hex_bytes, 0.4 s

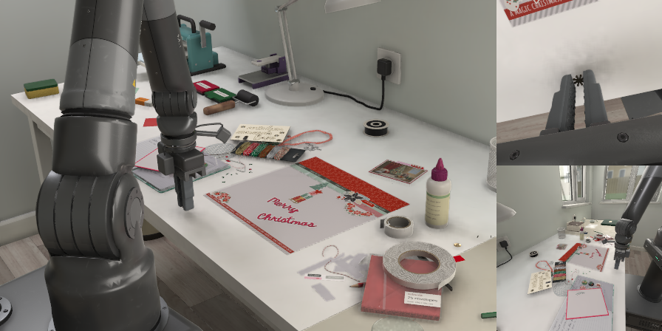R -163 674 1291, 0 100 0, 55 0 -84, 12. Camera 702, -2 42 91, 100 5 0

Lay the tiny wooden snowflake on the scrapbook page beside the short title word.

8008047AC800800800EA0
